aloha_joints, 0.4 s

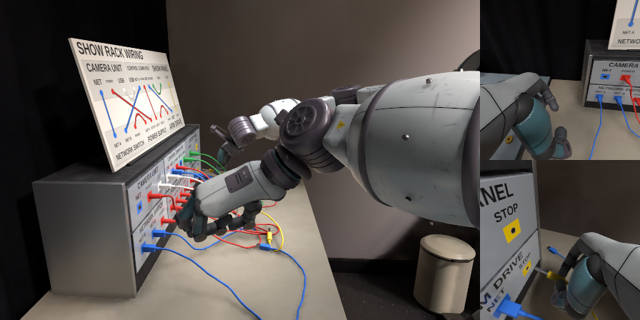R joints 107 52 -90 80 41 -80 135, 902 -502 873, 43 3 -90, 1 -100 -2, 0, tips 26 43 132, 27 69 135, 9 56 78. L joints 121 64 -97 115 52 -55 99, 779 241 1000, 20 -43 -88, -91 -42 0, 21, tips 24 -29 133, 25 -87 135, 9 -54 92. Torso joints 421. Base. Camera 691 763 1275, 9 -96 -26, -100 -9 -1
[2.112, 1.112, -1.701, 2.008, 0.899, -0.961, 1.734, 0.18, 0.024, -0.029, 0.133, 0.025, -0.087, 0.135, 0.009, -0.054, 0.092, 1.859, 0.915, -1.577, 1.405, 0.715, -1.401, 2.358, 0.00, 0.026, 0.043, 0.132, 0.027, 0.069, 0.135, 0.009, 0.056, 0.078, 0.421, 0.000, 0.000, 0.000]

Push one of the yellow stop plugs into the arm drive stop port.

[2.112, 1.112, -1.701, 2.008, 0.899, -0.960, 1.734, 0.18, 0.025, -0.030, 0.133, 0.025, -0.088, 0.135, 0.009, -0.054, 0.092, 1.870, 0.892, -1.537, 1.322, 0.854, -1.402, 2.232, 0.00, 0.029, 0.053, 0.128, 0.029, 0.059, 0.129, 0.009, 0.056, 0.077, 0.421, 0.000, 0.000, 0.000]
